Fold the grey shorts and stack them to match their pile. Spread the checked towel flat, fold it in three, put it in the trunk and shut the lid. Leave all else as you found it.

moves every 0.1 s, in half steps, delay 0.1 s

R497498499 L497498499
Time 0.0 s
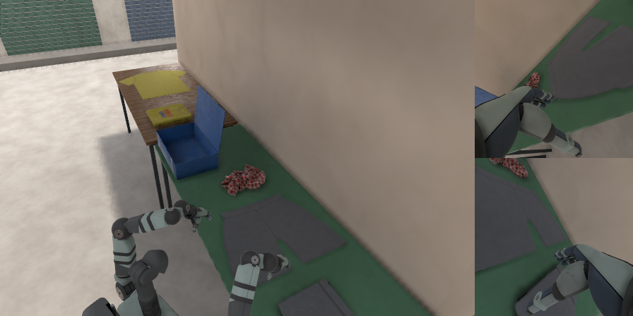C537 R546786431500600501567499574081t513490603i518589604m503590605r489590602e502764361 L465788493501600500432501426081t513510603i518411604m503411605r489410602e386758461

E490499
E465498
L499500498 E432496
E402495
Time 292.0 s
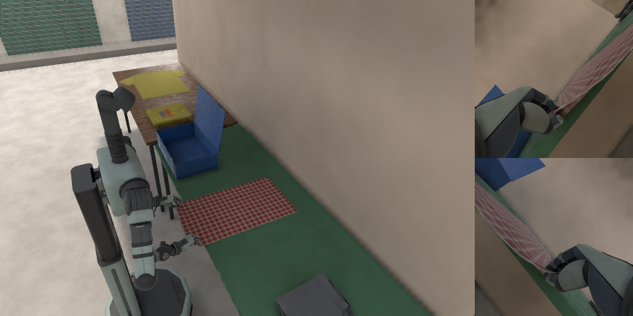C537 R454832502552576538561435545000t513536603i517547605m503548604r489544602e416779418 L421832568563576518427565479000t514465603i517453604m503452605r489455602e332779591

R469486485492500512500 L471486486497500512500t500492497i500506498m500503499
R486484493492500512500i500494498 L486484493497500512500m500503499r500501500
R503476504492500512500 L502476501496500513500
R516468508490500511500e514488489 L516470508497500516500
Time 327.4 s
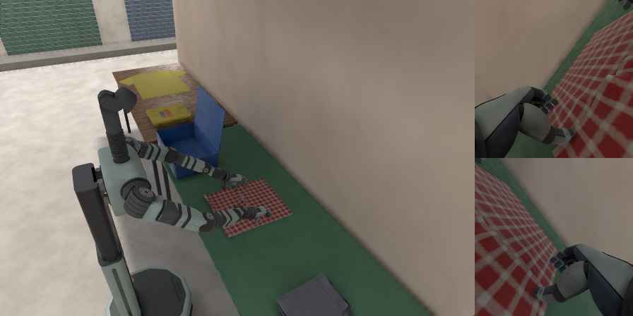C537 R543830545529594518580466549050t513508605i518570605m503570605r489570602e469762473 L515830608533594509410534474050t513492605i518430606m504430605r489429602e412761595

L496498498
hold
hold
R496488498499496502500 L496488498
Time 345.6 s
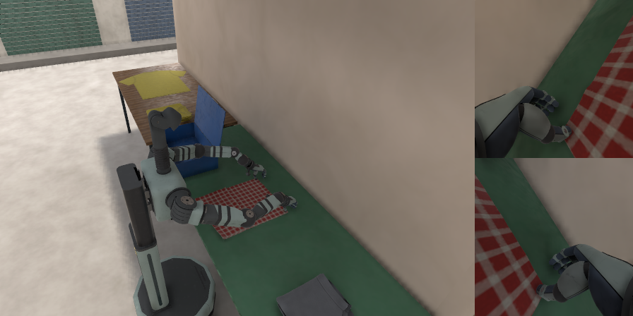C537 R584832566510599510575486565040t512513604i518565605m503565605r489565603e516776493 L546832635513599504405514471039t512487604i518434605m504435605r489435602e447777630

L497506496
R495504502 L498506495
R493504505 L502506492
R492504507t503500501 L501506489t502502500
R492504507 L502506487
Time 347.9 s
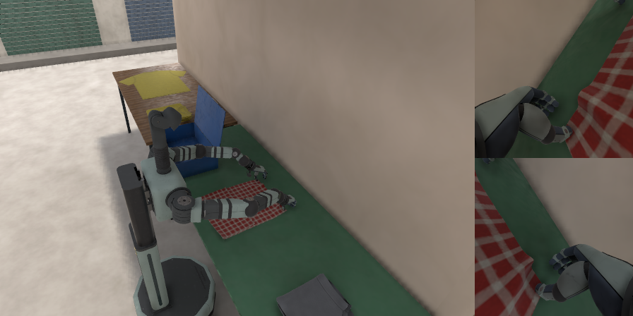C537 R582832569510599510575486565040t514513604i518565605m503565605r489565603e519759498 L548832632513599504405514471040t513487604i518434605m504435605r489435602e448777629

R498504499501500498500e498478521
Rt499499501e497480521
Re496482522 Lt502500501
R499504497e493480528
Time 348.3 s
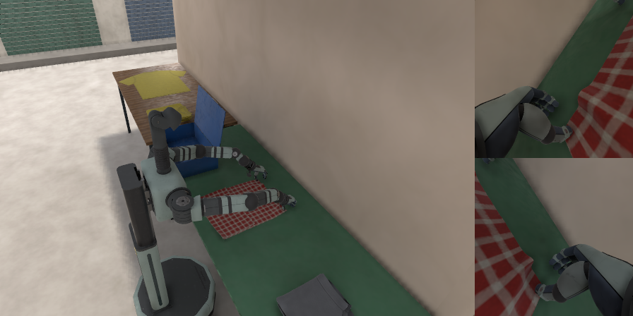C537 R582832569511599510575486565040t514512604i518565605m503565605r489565603e519754501 L548832633513599504405514471040t513487604i518434605m504435605r489435602e448777629

Re492482530 Lt501500501
Re491486531 Le502502496
Re490490529 Lt501501500
R498504499t498500500 L498508495
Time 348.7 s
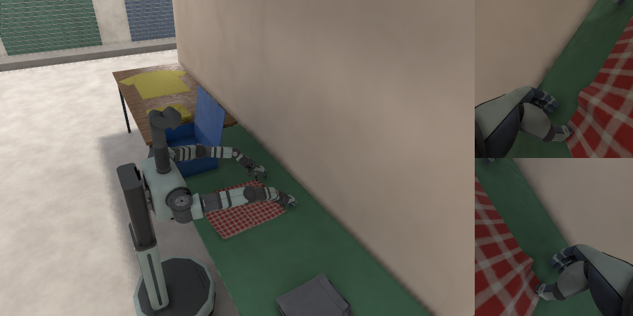C537 R582832569510599510575486565040t514512605i518565605m503565605r489565603e517749507 L548832632513599504405514471040t513487605i518434605m504435605r489435602e448776629

R496504503e493500519 L502508492
R496504503e495504515 L503506490
R494502504497500501500e497506510 L502504492501500503500
R496496503496500503500t500501499e498504508 L501500494500500504500
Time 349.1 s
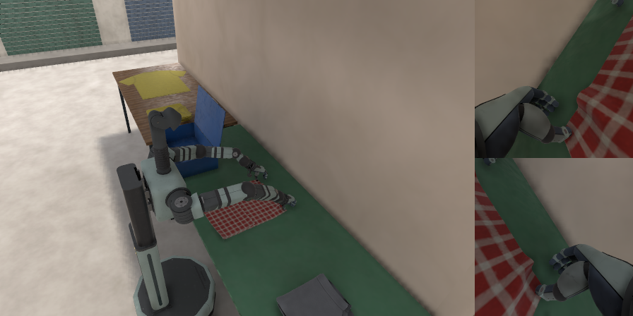C537 R582832570510599509575486565041t511512605i518565605m503565605r489565603e516748509 L548832632513599504405513471040t512487605i518434605m504435605r489435602e449777628

R497490501495498506500t501501499 L500492496499502506500
R500484500495498506500 L499488497496502507500t502500500
R497484501495498506500t501500500 L499486497496504507500
R496490500495496506500 L501490494498504508500t499499500
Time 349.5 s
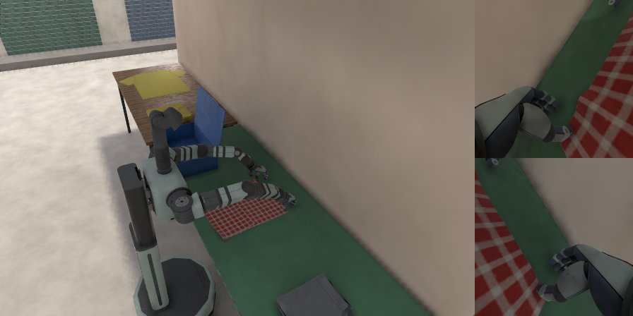C537 R582831570506600505574492566040t512513604i518565605m503565605r489565603e515747511 L549831631507600502404508472040t514488605i518434605m504435605r489435602e452774627

R495494502495496506500 L501492494500504509500
R495498502495496506500 L504496488498504508500
R492498503495494506500 L504496488498504508500
R491496505493494505500 L502496483498506508500
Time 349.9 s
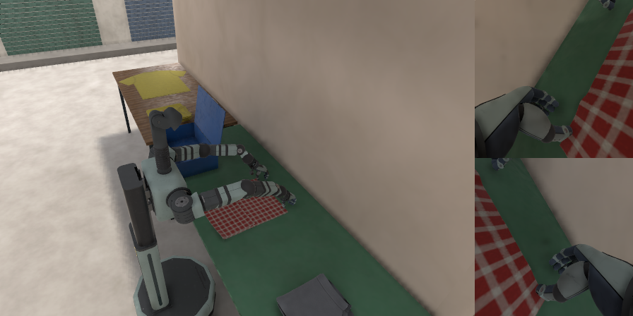C537 R581830571502600502573498569040t512513604i518565605m503565605r489565603e515747512 L549830630502600501403502475040t513487605i518434605m504435605r489435602e455771624

R491496505493496505500 L502494483498506508500
R491496505496496504500 L500496482498504508500
R489496504496494504500 L501498480498504508500
R489498504493494505500 L501498480498504508500
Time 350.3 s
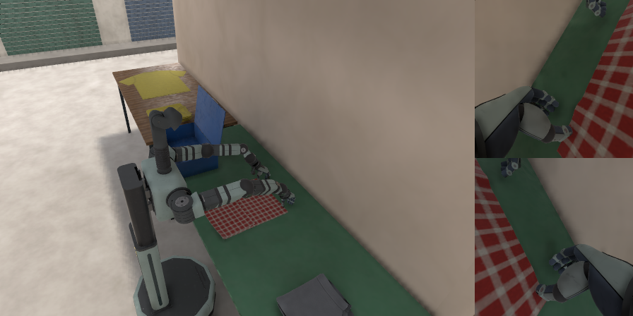C537 R580830572497600497570504571040t512513604i518565605m503565605r489565603e514749515 L550830627496600499402496479040t513487605i518434605m504435605r489435602e460768618

R489498504493496505500 L502494483498504508500
R489498504495496506500 L502488487500504504500e528478452
R490498502495496506500 L495494487499506506500e519488462
R491500500495496506500 L487502489498504508500e513490473
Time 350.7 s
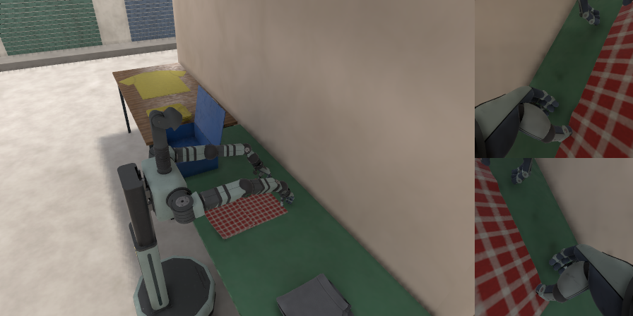C537 R578830573493600493567510574040t512513604i518565605m503565605r489565603e512751517 L552829623491600498402490482040t513487605i518434605m504435605r489435602e467763609

R491500500496494504500 L480510486497506510500e510490480
R491502496496494503500 L485506490501506507500
R490506493496496503500 L486506493500504504500
R490506493496496503500 L487506496500502504500e495518511
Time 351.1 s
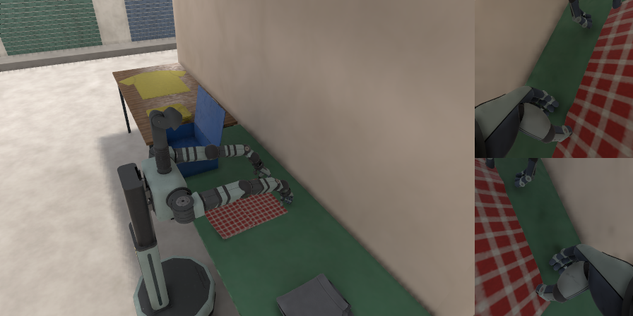C537 R577830573490599488563516576040t512513604i518565605m503565605r489565603e511755519 L550831621484599498402484487040t513487605i518434605m504435605r489435602e468762605

R491504496 L487504498501502503500e493518510
R493502496 Le495514506
hold
hold
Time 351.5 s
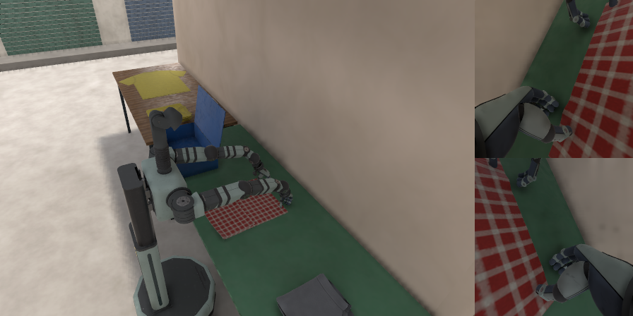C537 R576832573489599487562517577040t512513604i518565605m503565605r489565603e511756519 L550832621482598498402482488040t513487605i518434605m504435605r489435602e467764606

hold
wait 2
R496496496
R492496494
hold
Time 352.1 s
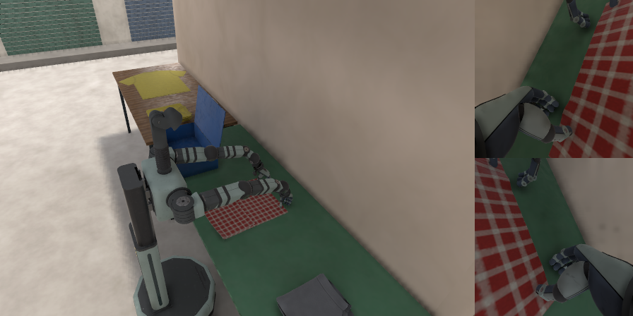C537 R577832573489599487562517576040t512513604i518565605m503565605r489565603e512755519 L549832621482598498402482488040t513487605i518434605m504435605r489435602e467764606

hold
R495498497
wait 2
L491498496
hold
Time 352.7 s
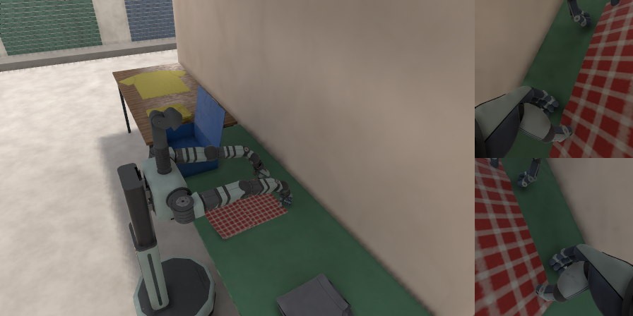C537 R576831572489599487562517576040t512513604i518565605m503565605r489565603e512754519 L549832621482598498402482488040t513487605i518434605m504435605r489435602e467764606

L488500496e501498498
L487500496e504494497
L487498496e503494495
L487498494e503496495
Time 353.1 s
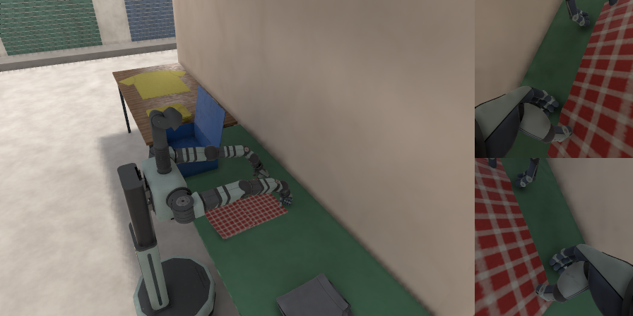C537 R576832572489599487562517577040t512513604i518565605m503565605r489565603e512754519 L548832621482598498402482488040t513487605i518434605m504435605r489435602e467764606

L488496492e504494493
L486496493e504492491
L485494495e499498506
L482496496e488506528
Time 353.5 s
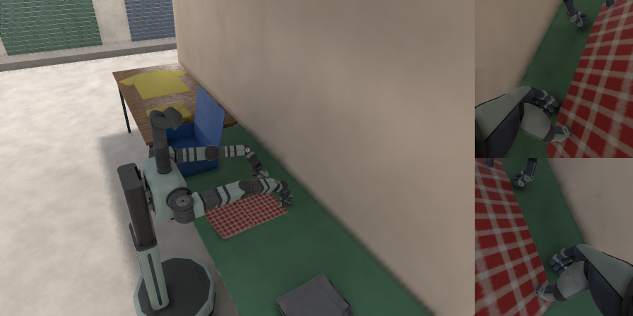C537 R576832572489599487562517577040t512513604i518565605m503565605r489565603e512754519 L548832620483599499402483488040t513487605i518434605m504435605r489435602e468762606

L479502494
L481502493
L486496493
L489492495
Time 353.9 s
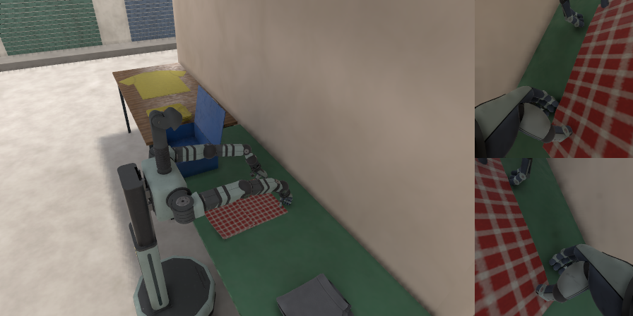C537 R576831572489599487562517576040t512513604i518565605m503565605r489565603e512754519 L545832620483598498402483488040t513487605i518434605m504435605r489435602e464765614

L489492495
L489494495
L489494495
L491492496
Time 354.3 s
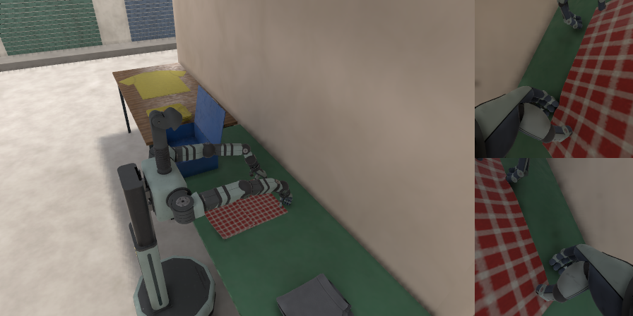C537 R576831572489599487562517576040t512513604i518565605m503565605r489565603e512754519 L544831619483598498402483488040t513487605i518434605m504435605r489435602e462765616

L491492496
L491492496
L489494495
L489496495
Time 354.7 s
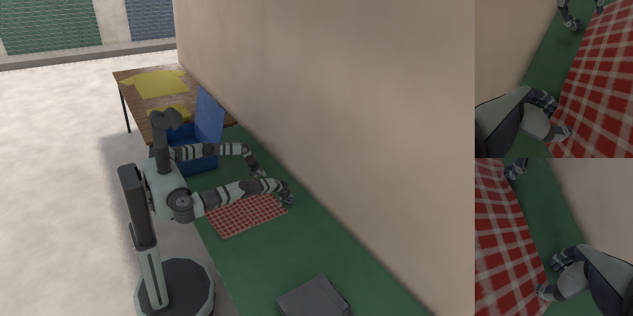C537 R576831572489599487562517576040t512513604i518565605m503565605r489565603e512754519 L543830618483599498402483488040t513487605i518434605m504435605r489435602e461765618

L489496495
L491496496
L493496496
L493498496
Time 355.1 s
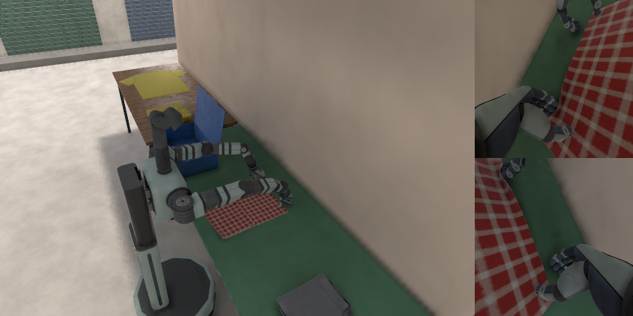C537 R576831572489599487562517576040t512513604i518565605m503565605r489565603e512754519 L542829618483599498402483488040t513487605i518434605m504435605r489435602e460765620

hold
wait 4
L495496497
hold
L495498497
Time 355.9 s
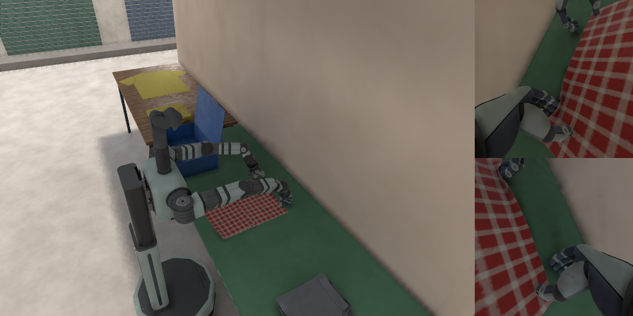C537 R576832572489599487562517576040t512513604i518565605m503565605r489565603e512754519 L541829618483599498402483488040t513487605i518434605m504435605r489435602e459766621

hold
hold
L496498500499498502500
L492500503499494502500
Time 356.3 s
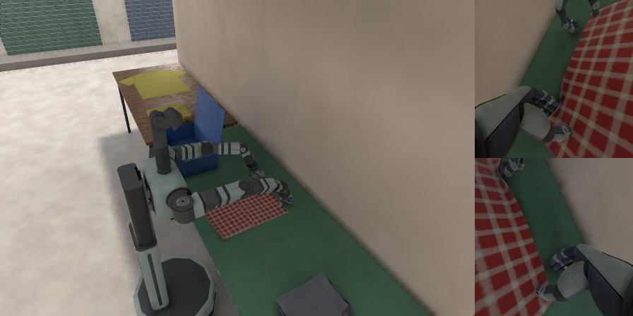C537 R576831572489599487562517576040t512513604i518565605m503565605r489565603e512754519 L541829617483599498402483488040t513487605i518434605m504435605r489435602e459766621

L488500505500488500500
L485500508501486498500i500501500
L484500510499486497500
L483500512499486497500t500499500m500501500r500501500
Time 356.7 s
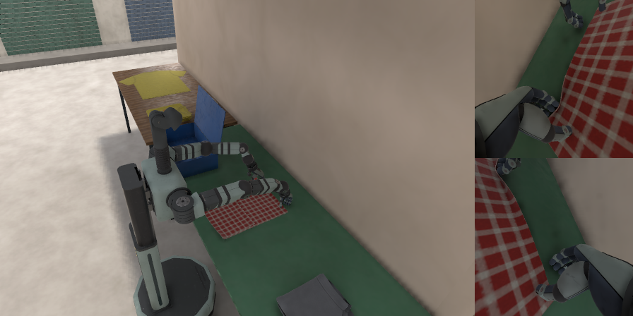C537 R576832572489599487562517576040t512513604i518565605m503565605r489565603e512754519 L539830619483598497404483480039t513487605i518435605m504435605r489435602e457767623

L484500514501486498500i500501500
L485500517501486498500t500498500i500502500m500502500r500502500
L485500517501486498500t500495499i500503500r500504500
L488500516501488498500t499498500i500501500r500501500
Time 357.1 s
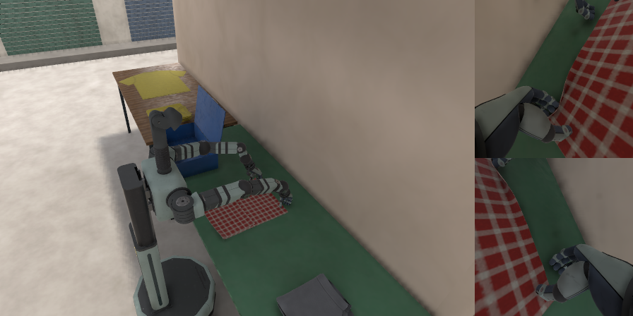C537 R576831572489599487562517576040t512513604i518565605m503565605r489565603e512754519 L537830623485599495406484470037t513485605i518436605m504436605r489436602e454768627

L492500512502488496500t500497500i500502500m500501500r500503500
L496498509502490496500t500499500i500502500m500502500
L497498505501494498500i500501500m500501500r500503500
L502500501501498498500t500493498i500504499m500502499r500505500
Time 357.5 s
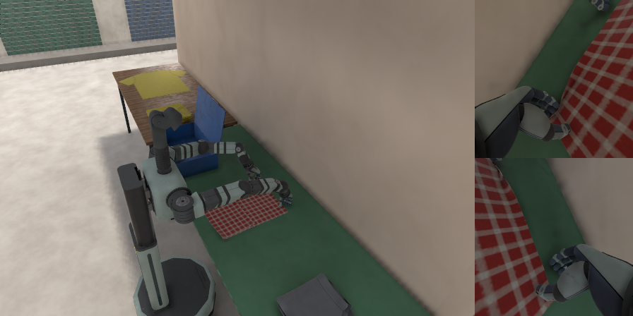C537 R576831572489599487562517576040t512513604i518565605m503565605r489565603e512754519 L535830625487599495408486463032t513483605i517438605m504437605r489439602e453769628

L503500499502500496500t500499500i500502500m500501500r500501500
L503500499t500497500i500505500m500505500r500503500
L502498501501500498500t500498501r500503500
L503498499502500496500t500497500i500505500m500505500r500505500
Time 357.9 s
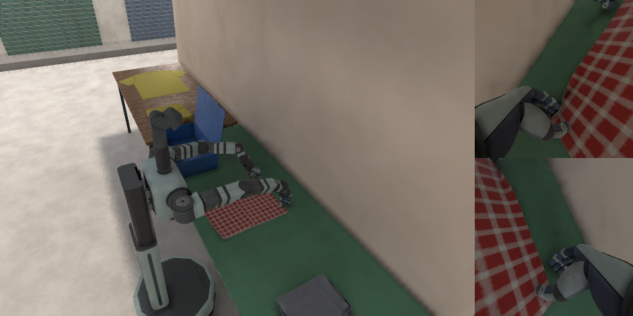C537 R576832572489599487562517576040t512513604i518565605m503565605r489565603e512754519 L536831626489599495409488461026t513480604i517442605m504440605r489442602e452769628

L503500499t500496500i500505500m500505500r500505500
L501500498502500496500t500496500i500505500m500505500r500505500
L503498499i500505500m500505500r500504500
L502500501502500496500t499496500i500505500m500505500r500505500
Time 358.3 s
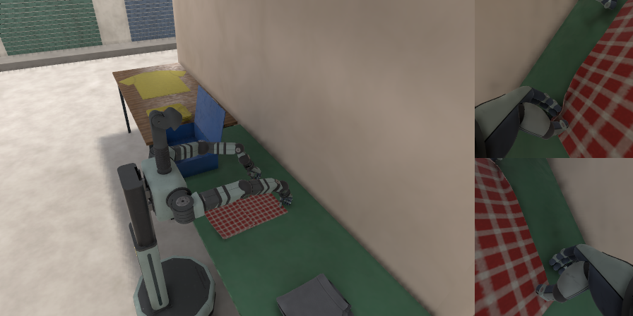C537 R576832572489599487562517576040t512513604i518565605m503565605r489565603e512754519 L538831626491600497408490461015t513475604i517448605m504447605r489449602e452769628

Lt499496500i500504500m500505500
L500500500501500498500t500495500i500505500m500505500r500504500
Lt500495500i500505500m500505500r500506500
L501498498501500498500t500495500i500506500m500505500
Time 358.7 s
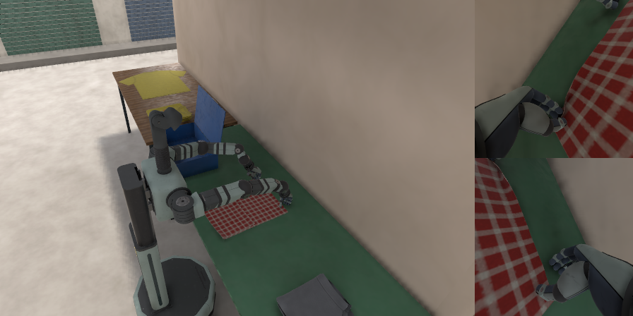C537 R576831572489599487562517576040t512513604i518565605m503565605r489565603e512754519 L538831627492600497408492461006t513471605i517453606m504452605r489453602e452770628

Lt500495500i500506499m500505500r500506500
Lt500495500i500506499m500505500r500505500
Lt500494500m500505500
Lt500493500m500504500
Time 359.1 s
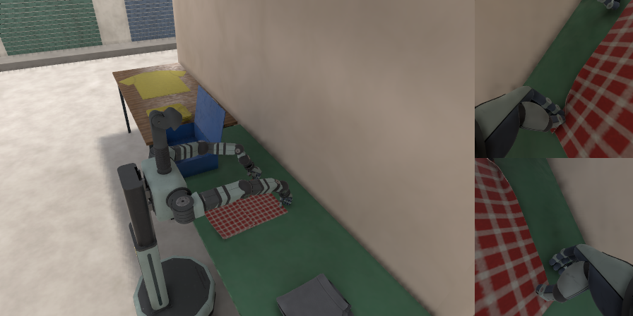C537 R576831572489599487562517576040t512513604i518565605m503565605r489565603e512754519 L539831627493600497408493461000t512467605i518458605m504458606r489460603e452770628

Lt501490498m500502499
Lt502479491i498512495m500507496
Lt504468485i497518491m501510494
Lt504468483i496520490m501511494
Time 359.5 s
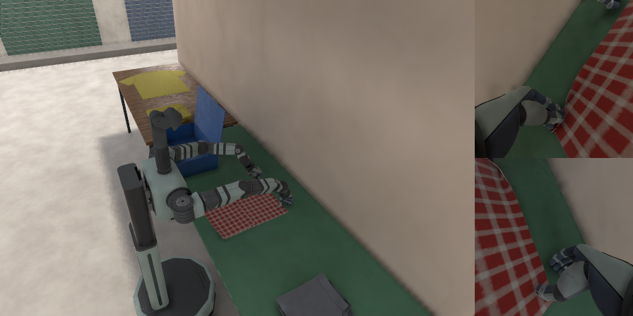C537 R576831572489599487562517576040t512513604i518565605m503565605r489565603e512754519 L539831627493600497408493461000t512461605i520459605m503461605r489461602e452770628

Lt505472485m502509495
Lt505475486
hold
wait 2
L502498501498500504500
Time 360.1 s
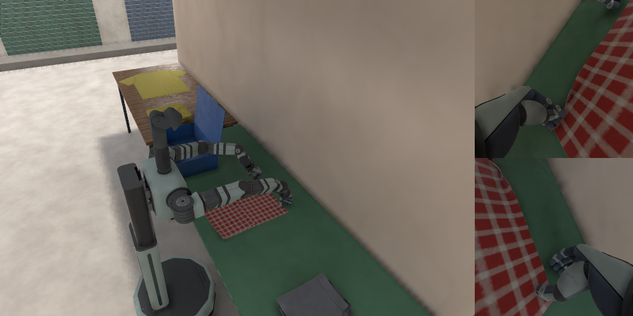C537 R576831572489599487562517576040t512513604i518565605m503565605r489565603e512754519 L539831627493600497408493461000t512455603i519460605m503462605r489461602e452770628

L507496504496500509500
L513494506494500513500
L514492507495500515500
L511494505496500513500
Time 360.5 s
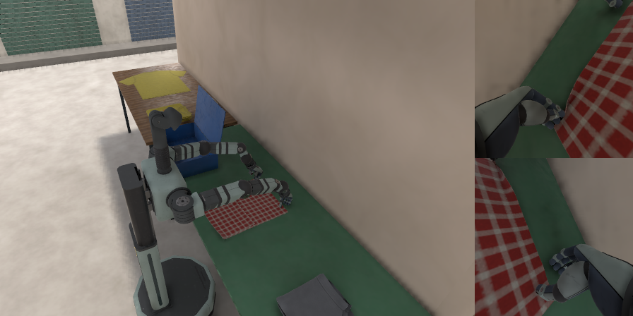C537 R576831572489599487562517576040t512513604i518565605m503565605r489565603e512754519 L541831628486599494409485462000t512455603i519460605m503462605r489461602e460765620

L504494500497500510500
L504490502e532484449
L513478509501498498500e520488463
L503490508499498502500e513490473
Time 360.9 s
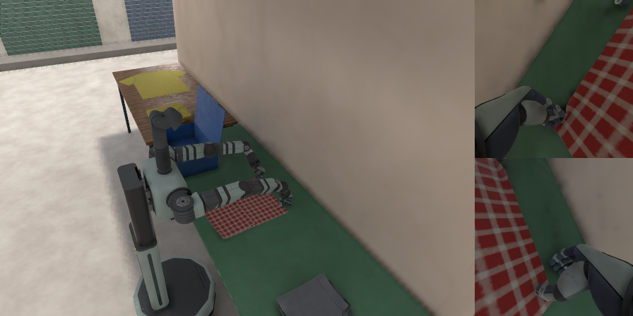C537 R576831572489599487562517576040t512513604i518565605m503565605r489565603e512754519 L544829629481598492410479462000t512455603i519460605m503462605r489461602e466761610

L482510496496500513500t504477487i497517491m501508495e509490478
L478510491495500515500t503489494i498508496m500502498r500497500e506490487
L480502490495500511500t501500500i499503499m500499500r500498500e503490495
L485494495497500505500t500511501i501496501m500493501r500494500e501496503
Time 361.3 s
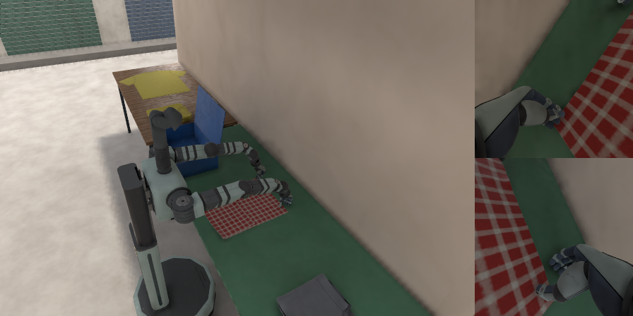C537 R576832572489599487562517576040t512513604i518565605m503565605r489565603e512754519 L542830628473596489412471462000t511455603i518459605m503461605r489460602e468758607

L485494495t500508501i501498501m500497501r500498500e500502504
L487496496499500502500t499511501i501495502m500494501r500495500e498504504
L489496495t499508501i501498501m500497501r500499500e498504504
L486498493498500504500t498511501i501495501m499493501r500496500e497506505
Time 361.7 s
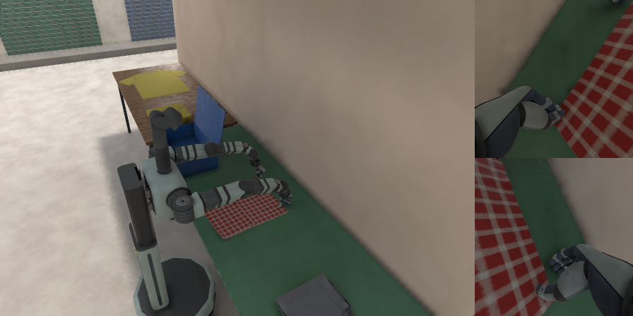C537 R576832572489599487562517577040t512513604i518565605m503565605r489565603e512754519 L541829628471595488413469463000t512458602i519458605m503460605r489457602e468758607

L483498494t498510501m499494501r500499500e496508507
L483498494500500500500t498513502i501492502m499492502r500496500e498510508
L486498493502500496500t498508501i500496501e497514510
L486498493t500507501i500493501m500494501r500494500
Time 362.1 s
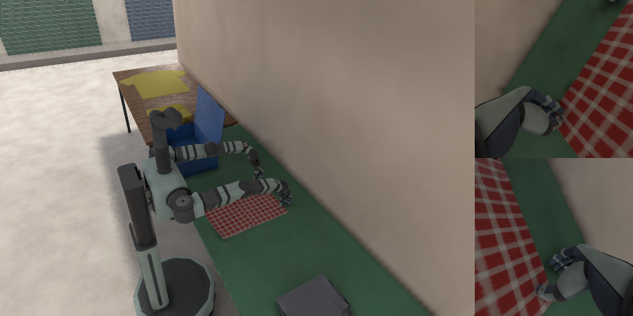C537 R576832572489599487562517577040t512513604i518565605m503565605r489565603e512754519 L539829627470595487413467463003t510469602i520452607m502453606r489453602e467759608

L491494500503500495500t501503501i499497499m501496500r500497500
L496492500506500487500t501505501i499492500m501494500r500495500
L484506492505500485500t501502501i499499499m501498500r500498500e461538561
L478516487504502487500t501504500i499496499m500496499r500495500
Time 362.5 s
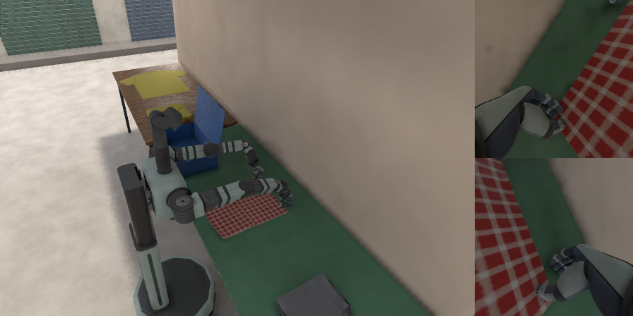C537 R576832572489599487562517577040t512513604i518565605m503565605r489565603e512754519 L539828628475596490412473462013t511473603i520447607m503448606r489448602e464763614

L484512488504502487500t501502500i499500499m500498499r500498500
L495504491505500485500t501505500i499496499m500495499r500495500
L498502495504500488500t501507501i499493499m500493500r500493500
Li499494500
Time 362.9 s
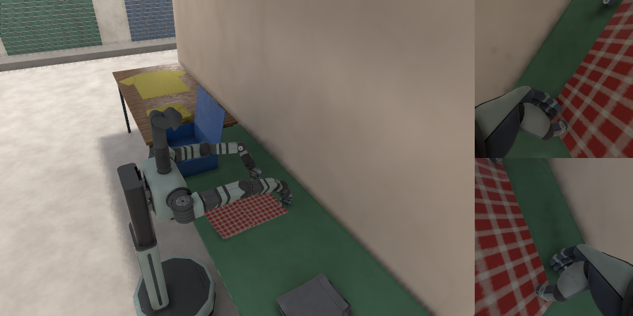C537 R576831572489599487562517576040t512513604i518565605m503565605r489565603e512754519 L537832626486599494409485461022t512478604i518444605m503444605r489443602e454771625

hold
hold
hold
hold
L499494497500502500500i500499500m500499500
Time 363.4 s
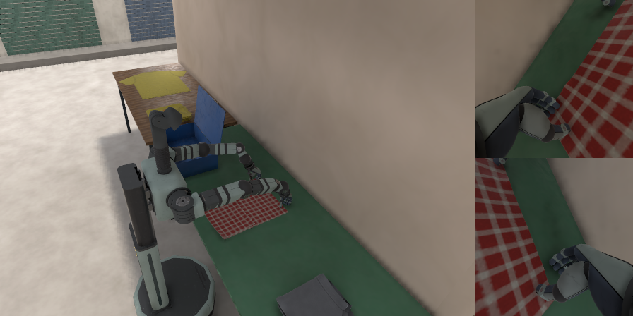C537 R576832572489599487562517576040t512513604i518565605m503565605r489565603e512754519 L537832626487599494409486462032t512483605i517439606m503439605r489438602e454771626

L504492496500504500500
L507490495499506502500t500502500i500498500m500498500r500498500
L510490494499508502500t500501500i500499500m500499500r500499500
L512490493499510502500t500502500i500499500m500498500r500498500
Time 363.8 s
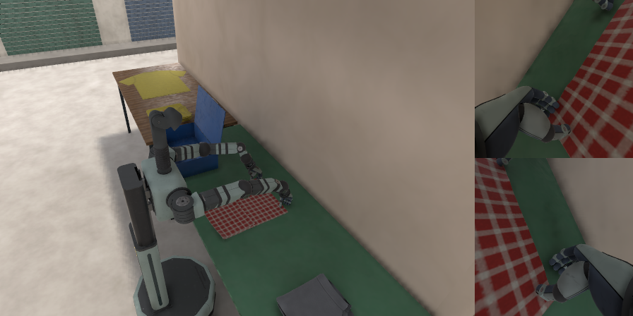C537 R576831572489599487562517576040t512513604i518565605m503565605r489565603e512754519 L538830626486599494408485465034t512484605i517437606m503437605r489437602e455770625

L512494493501512503500m500499500
L514496489501512503500t500502500i500499500m500499500
L517498488500510500500
L517498488500510500500i500498500m500499500r501499500
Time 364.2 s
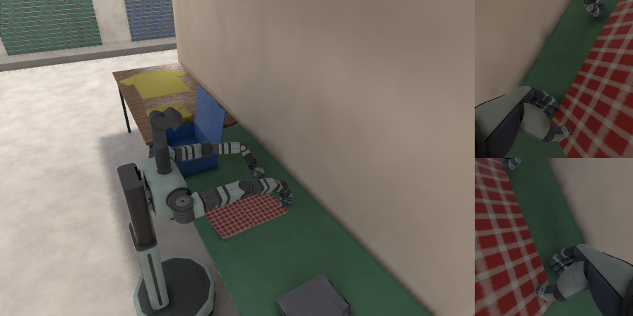C537 R576832572489599487562517576040t512513604i518565605m503565605r489565603e512754519 L543830624484599496405483473037t512486605i517436606m503436605r489436602e460766619

L517498488500512500500
L512500488500512500500t501501500m500499500r500498500
L511500487500510500500m500499500
L512500490501508498500e527486446
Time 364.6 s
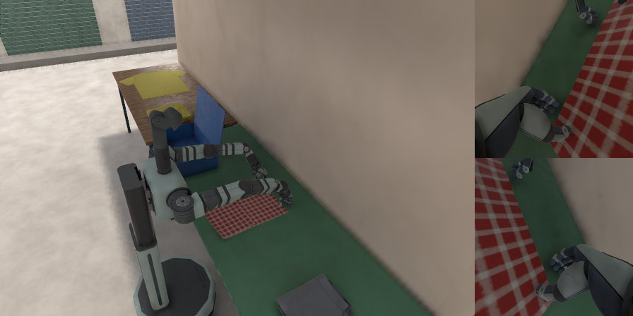C537 R576832572489599487562517576040t512513604i518565605m503565605r489565603e512754519 L547830622483598497403483481039t513486605i517435606m503435605r489434602e466763610

L506506487501506498500t500501500e518496460
L492510489500504500500e499512497
L480508490499502502500e486522524
L477504493e482520531
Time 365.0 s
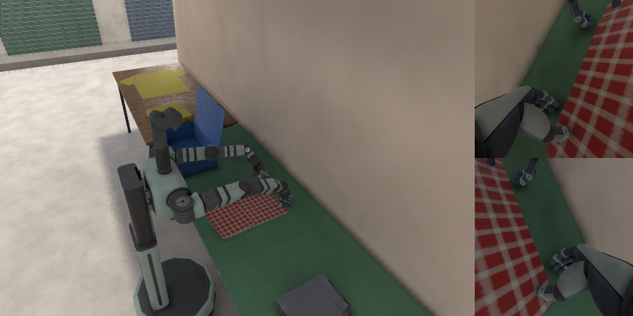C537 R576832572489599487562517577040t512513604i518565605m503565605r489565603e512754519 L548831620483599497403483485040t513487605i517435606m503434605r489434602e467763607

L479502492e487514522
hold
hold
hold
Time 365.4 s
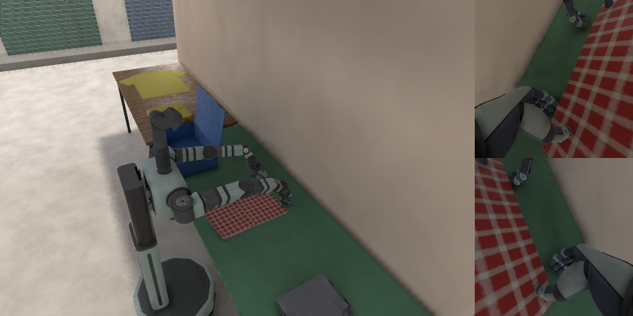C537 R576831572489599487562517576040t512513604i518565605m503565605r489565603e512754519 L546832619483598497403482485040t513487605i517435606m503434605r489434602e464767613

hold
hold
L492496498
hold
hold
